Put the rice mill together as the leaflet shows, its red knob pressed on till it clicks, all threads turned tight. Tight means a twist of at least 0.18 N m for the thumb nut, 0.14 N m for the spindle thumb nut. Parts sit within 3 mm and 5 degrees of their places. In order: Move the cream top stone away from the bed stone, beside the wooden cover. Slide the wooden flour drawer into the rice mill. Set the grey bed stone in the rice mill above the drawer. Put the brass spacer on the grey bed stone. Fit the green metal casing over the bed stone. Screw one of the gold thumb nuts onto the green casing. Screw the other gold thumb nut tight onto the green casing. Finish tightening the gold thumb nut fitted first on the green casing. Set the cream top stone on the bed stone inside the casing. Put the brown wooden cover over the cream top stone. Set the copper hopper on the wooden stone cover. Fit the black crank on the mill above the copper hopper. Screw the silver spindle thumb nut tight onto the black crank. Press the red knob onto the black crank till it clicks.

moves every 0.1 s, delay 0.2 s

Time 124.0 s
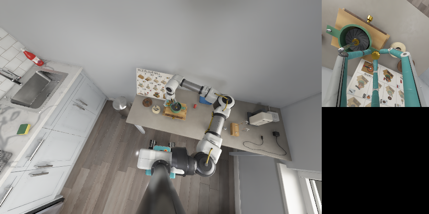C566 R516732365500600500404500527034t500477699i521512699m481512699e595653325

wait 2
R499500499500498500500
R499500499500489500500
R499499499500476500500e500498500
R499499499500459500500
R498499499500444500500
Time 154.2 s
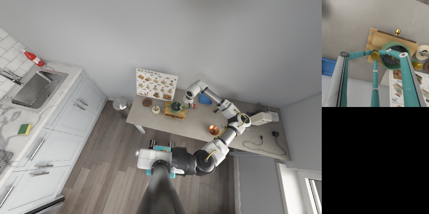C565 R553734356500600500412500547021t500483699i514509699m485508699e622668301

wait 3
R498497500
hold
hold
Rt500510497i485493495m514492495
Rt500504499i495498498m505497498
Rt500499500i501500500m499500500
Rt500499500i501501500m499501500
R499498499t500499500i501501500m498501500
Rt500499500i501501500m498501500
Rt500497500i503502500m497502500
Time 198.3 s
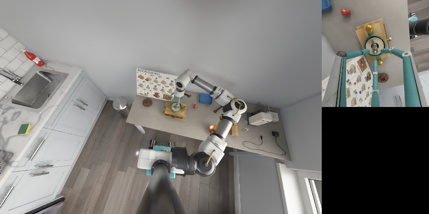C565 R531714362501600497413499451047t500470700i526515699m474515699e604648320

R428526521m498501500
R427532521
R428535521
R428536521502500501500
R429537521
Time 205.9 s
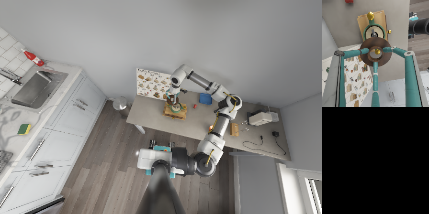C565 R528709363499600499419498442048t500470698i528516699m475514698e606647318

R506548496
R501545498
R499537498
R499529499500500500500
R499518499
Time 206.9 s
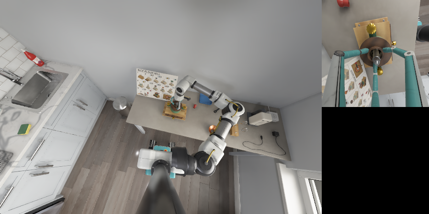C565 R535732361499600498419498441047t500470698i528516699m475514698e610657315

R498502499
R497505499501500499500
R497506499
R498505499
R500503499t501518496i474482491
R501501499
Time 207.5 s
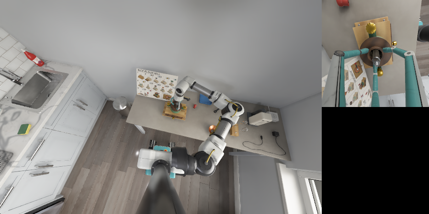C566 R535733361500600499419499441047t500470698i528516699m475514698e609658315

R500500500
R499500501
R497500501
R496500499
R497499497
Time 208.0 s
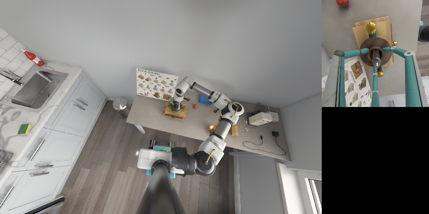C565 R535734361500600499419499441048t500470698i528515699m475514698e610659316

R498499496
R501499497
R502499499
R501501500
R499502500
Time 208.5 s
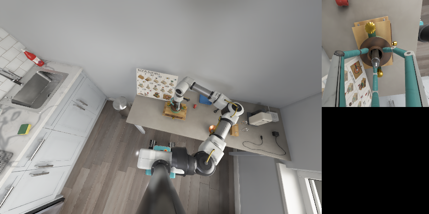C566 R535734361500600499419499441048t500470699i528515699m475514698e610659315

hold
R498501499
Rt501518495i474482490m522489493
hold
hold
hold
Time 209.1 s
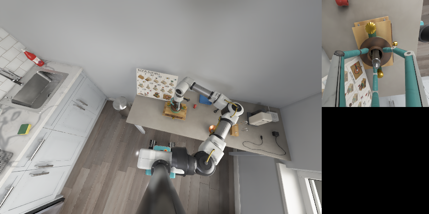C565 R535735361500600499419500441050t500468698i529516699m474514698e610659315

Rt501514497i480486493m517492495
Rt500505499i493495498m506497499
Rt500499500i501500500m499500500
Rt500499500i501501500m499501500
Rt500498500i501501500m498501500
Rt500498500i502501500m498501500
Rt500497500i503501500m497502500
Rt500497500i503501500
Ri502501500m497502500
Rt500498500
Ri501501500
Rm499501501
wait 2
R499489499t500501500i499499500
R499478499
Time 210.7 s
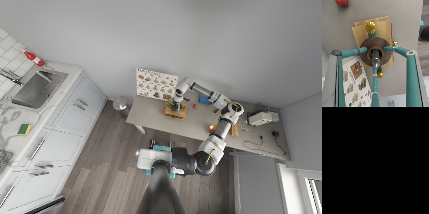C565 R535735361500600499419499441059t500464698i533518699m471516698e610659315

R499461500m499501500
R500450499t500499501i500501501m499501501
R503443497m498501501
R509443492t500496501i502502501m496502501
R525456483500498500500t500491500i507505500m492505500
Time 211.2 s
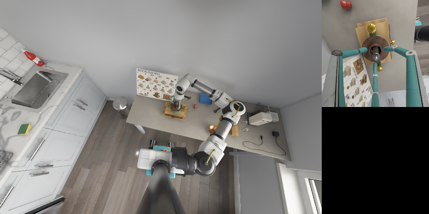C566 R535722361500600499419499441061t500463699i532518699m469518699e610653315

R541473473t500486500i512507500m488507500
R554492465500497500500t500483500i515509500m485509500e547497450
R561505460500497500500t500483500i515509500m485509500e550502441
R563514459500496500500t500488500i511506500m489507500
R563519459500496499500
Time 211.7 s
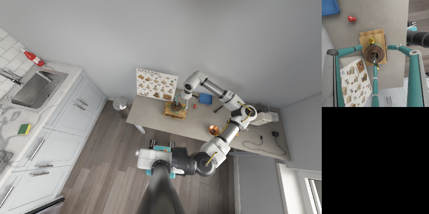C566 R550712352500600500421500439101t500443699i549528700m451528700e623649302

R562521459500496499500
R562522459499496499500
R562523459499496500500
R562523459
R562524459500497500500
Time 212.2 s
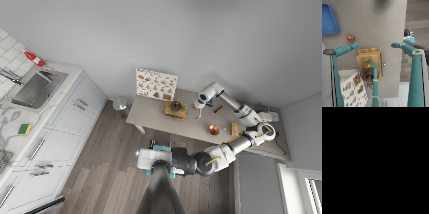C565 R574720337500600500424500435114t500437699i555531700m445532700e637653276

R562523460500497499500
R562523460500496499500
R562523460500496500500
R562523460501496500500
R562523460501497500500
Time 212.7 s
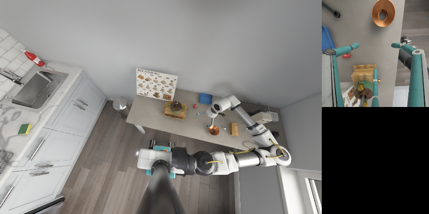C565 R599730322500600499427499431114t500437699i555531700m445532700e643654246

R559524461501497499500e494495437
R553525465500497499500e493497448
R538525474
R524524484
R511518492
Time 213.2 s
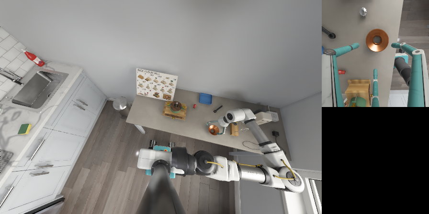C565 R621739309500600500430500428114t500437699i555531700m445532700e641652224

hold
hold
hold
hold
hold
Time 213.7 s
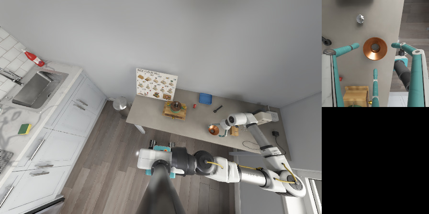C565 R624744307500600500431500428114t500437699i555531700m445532700e641652222

hold
R498499500
R497498500
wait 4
R499507499
R500516500
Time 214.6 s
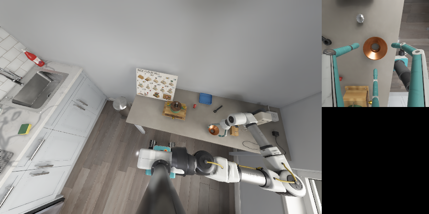C565 R623744307500600500431500428114t500437699i555531700m445532700e641652222

R500525499
R500529499
R499528499
R499523499
R498515499
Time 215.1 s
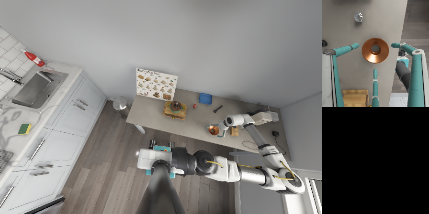C565 R624752307500600500431500428114t500437699i555531700m445532700e641652224

hold
hold
R499500499t500503500i498499500m502499500
Rt500509500i493496500m506496500
Rt500512500i490495500m510494500
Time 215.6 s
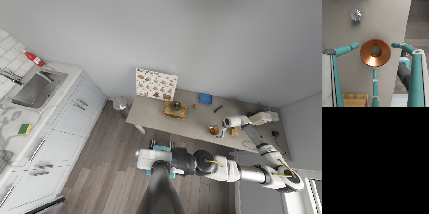C565 R624757307500600500431500428114t500437699i555531700m445532700e642653226

Rt500505500i491495500m509495500
Ri500500499m504498500
Rt500503500i497498500m502499500
Rt500507500i494496500m505497500
hold
R498497499
R498490499i494495500
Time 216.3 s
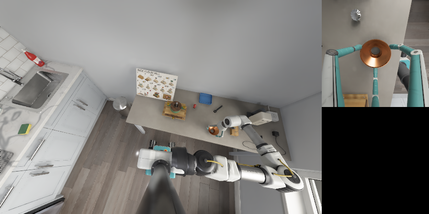C565 R624757307500600500431500428095t500447699i547528700m454527700e642653226

R498482499
R499470500
R499463499
R499462500
R499467499
R499477499
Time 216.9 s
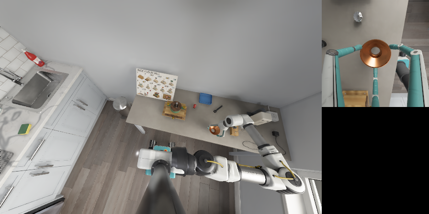C565 R624749307500600500431500428095t500447699i547528700m454527700e641652223

Re500503496
hold
hold
hold
hold
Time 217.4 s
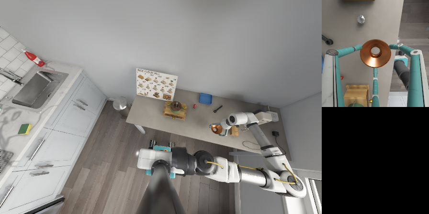C565 R624742307500600500431500428095t500447699i547528700m454527700e641652222

Rm505496500
hold
R497497500
R490494504
R481489510
R467482518
R456476525
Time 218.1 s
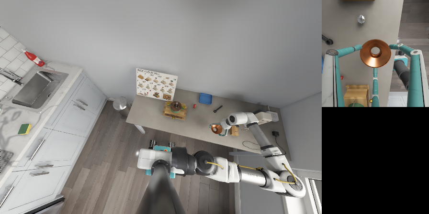C565 R623742308500600500431500428094t500447699i547528700m454526700e641652222

R446471531
R442469534
R439468535
R438467536
R437467536
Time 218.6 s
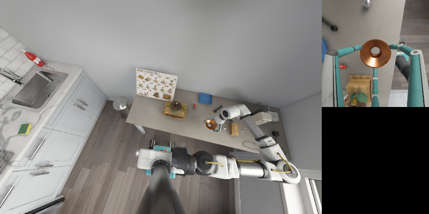C565 R605732319500600500431500428094t500447699i547528700m454526700e643654242

R437466536e491496571
R437466536e486493571
R438466535e481490571
R438467535e477489570
R437467536e472488568
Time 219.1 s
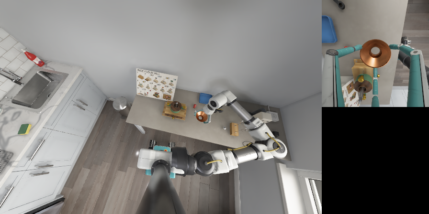C565 R582720333500600500431500428094t500447699i547528700m454526700e639652270

R437467536
R437467536
R437468536
R436471536500500500500
R436478536
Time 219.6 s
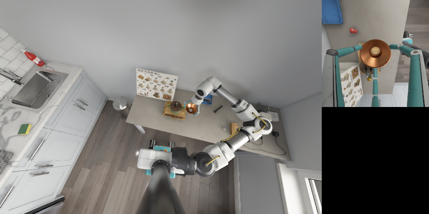C565 R559708347500600500431500428094t500447699i547528700m454526700e626647297

R438489535
R452511527e466501534
R468531517
R484542507
R494543501
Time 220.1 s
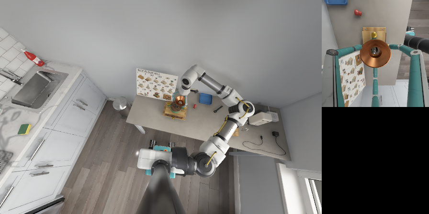C566 R537704359500600499431500428094t500447699i547528700m454526700e610645314

R498536500
R499529499
R499518499
hold
R498503499
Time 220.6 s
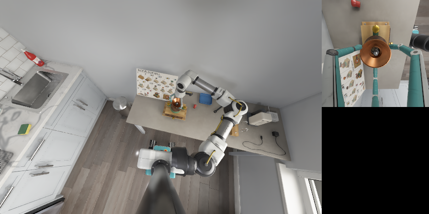C566 R535718361500600499431500428094t500447699i547528700m454526700e610651315

hold
Ri495494500m505497500
hold
hold
hold
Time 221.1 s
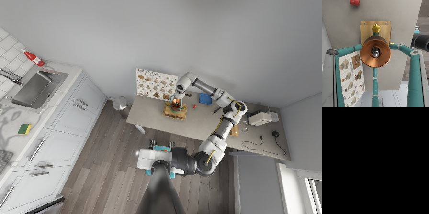C566 R535721361500600500431500428094t500447699i548527700m454527700e610653315

hold
R499498498
hold
Ri493495500m504497499
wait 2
R499501499
R499503499499500500500
R499505499
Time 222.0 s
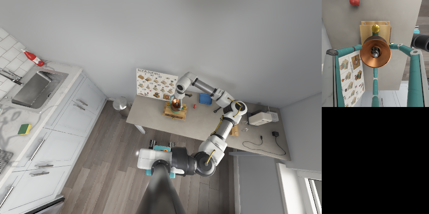C566 R535721361500600500431500428094t500447699i547527700m454527699e610653315

R498505499
R498504499i494496500m504496500
R498503499
hold
hold
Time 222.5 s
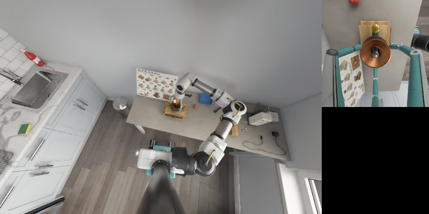C566 R535723361500600499431499428094t500447699i547527700m454526699e610654315

hold
hold
R499501499
R499503499
R499505499
R499505499t500504500i495496500m503498500
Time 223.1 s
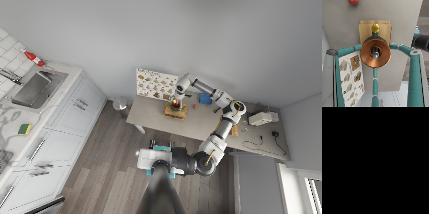C566 R535724361500600499431499428095t500447699i547527700m454526700e610654315

R499504499t500501500i498499500m501499500
Rt500499500i501500500m499500500
R499500499t500499500i501501500m499501500
Rt500498500i502501500m498501500
Rt500497500i502501500m498501500
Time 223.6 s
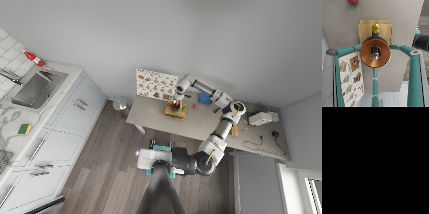C565 R535726361500600499431499428099t500445699i549529700m452527700e610655315

Rt500494500i505503500m495503500
Rt500492500i506503500m493504500
hold
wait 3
R499488499
R500475499500499499500
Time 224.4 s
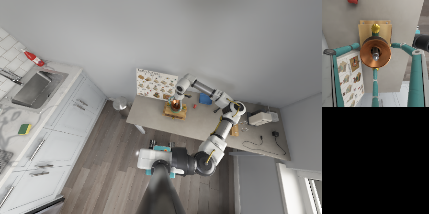C565 R535726361500600499431499428114t500436700i555532700m445531700e610655315

R504459499
R512451499500497500500t500503500i499499500m502499500
R532460498500493500500t500508500i494496500m507496500
R552476498500489500500t500512500i491495500m510494500
R567496497500485500500t500512500i491495500m510494500
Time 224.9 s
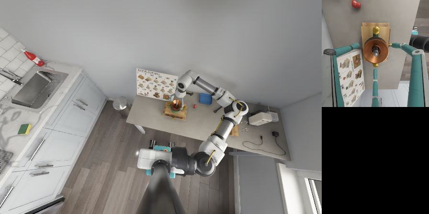C566 R538713361500600499433499426109t500440700i553531700m447530700e612649313

R574510497500483500500t500512500i490494500m510494500e542505453
R576520497500482500500t500512500i490494500m511494500
R576525497501482500500t500512500i490494500m511494500
R575528497501483500500t500512500i489494500m511494500
R574530497501483500500t500512500i489494500m511494500
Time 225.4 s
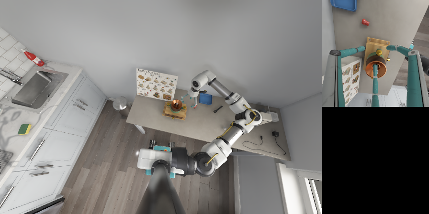C565 R565716360500600499450499413070t500460700i537521700m465520700e626651297

R574531497500483499500t500505500i489494500m509495500
R574531497500482499500t500505500i495497500m505497500
R574531497500482499500t500502500i498499499
R575531497501482500500t500507499i494497498m506497498
R575531497501483500500t500501500i498499500m501499500
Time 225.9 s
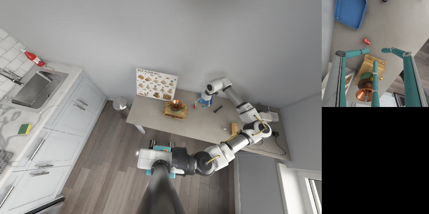C565 R591727360500600499469499405044t500472700i525514700m476514700e634655284

R575531497501483500500t500504499i495497499m505497499e510504473
R574531497501483500500t500498501i502500501m498501501
R574531497501482499500
R571531497501483499500i502501501
R565532497501484499500t500499500
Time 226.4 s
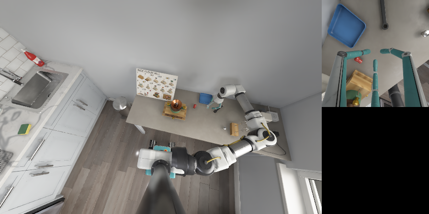C565 R623740360499600499494499400038t500474700i522512699m478512699e638657272

R548530497501489499500
R529528498501493499500
R513519498
R504511499
hold
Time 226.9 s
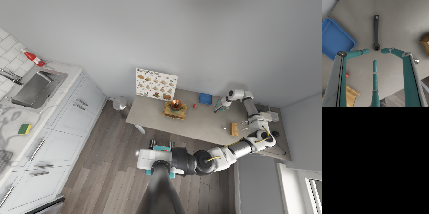C565 R641752359500600500509500400040t500473700i523513700m478513699e638661271

R499500499
hold
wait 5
R499506499
R500514499
R500524499
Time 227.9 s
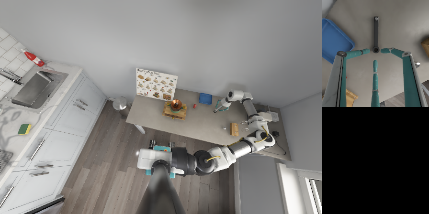C565 R641753359500600500509500400040t500473700i523513700m478513699e638661271

R500529499
R500528498
R500523498
R499515498
R499507499
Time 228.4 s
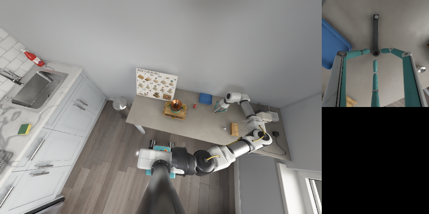C565 R642762359500600500509500400040t500473700i523513700m478513699e637664273

hold
Rt500504500i497498500m502499500
Rt500509500i492495500m507496500
Rt500502500i498499500m502499500
Rt500509497i487493496m512493496
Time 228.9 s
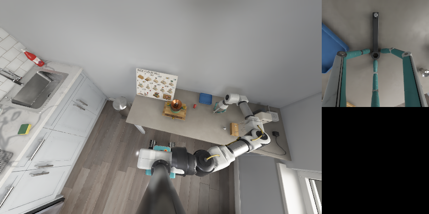C565 R642766359500600500509500400039t500474700i522513700m478513699e637665273

Rt500518493i478487491m522487491
Rt500523492i472484488m528484488
hold
hold
R498497499
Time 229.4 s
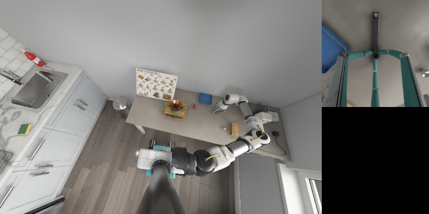C565 R642766359500600500509500400021t500484698i515509698m486508698e637665273

R498490499
R499481499t500519494
R499470499
R499462499
R499461499
R499466499
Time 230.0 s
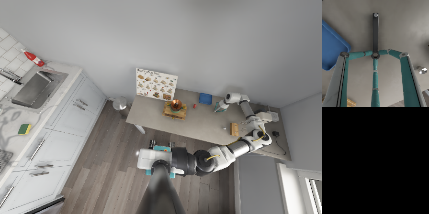C565 R642761359500600500509500400021t500484698i515509698m486508698e637664272

R499476499
hold
hold
hold
hold
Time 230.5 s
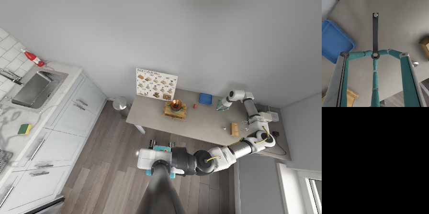C565 R642751359500600500509500400021t500484698i515509698m486508698e638661271

hold
R488492499500503500500
R476486500500505499500
R458477500500508499500e500492502
R444470500500511498500e499491505
R433465500500513499500e498488509
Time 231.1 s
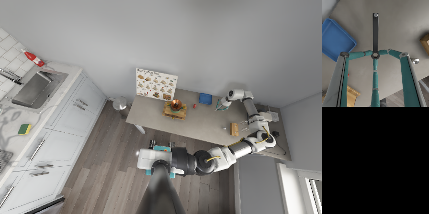C565 R638749359500600500506500400021t500484698i515509698m486508698e638661271

R427461501500514499500e496490514
R425460500500515499500i473486489m526487490
R424460500500515498500
R424460500500515498500
R423460500500515498500
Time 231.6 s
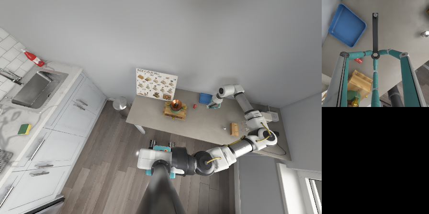C565 R613736360502600500489500401021t500484698i515509698m486509698e637656274

R424459500500515499500
R424460500499515499500
R423461500500515499500e478487541
R422464500500515498500e474486544
R420468500500515498500e469486546
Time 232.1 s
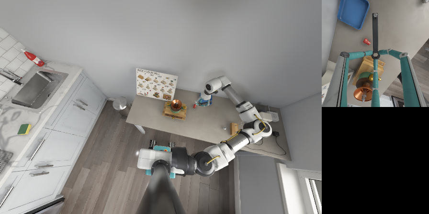C565 R585721360504600500469501405021t500484698i515509699m486509698e633653286

R419472500500515498500t500518494i472485487m525485489e465488548
R417477500500515499500
R418483500500515499500
R425495500500514499500
R435506500500512499500
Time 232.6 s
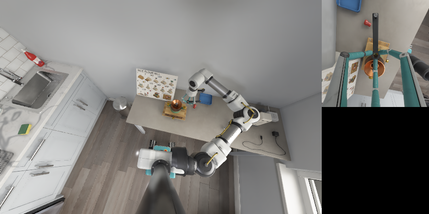C565 R552711361506600499449502414021t500484698i515509699m486509698e617648308

R455516499
R473521499
R488517499501502500500
hold
hold
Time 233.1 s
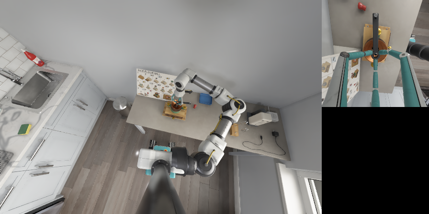C566 R536715361507600498441502420021t500484698i515509699m486509698e607650317

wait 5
R499499499
hold
Ri471486487
R499499498e501496499
hold
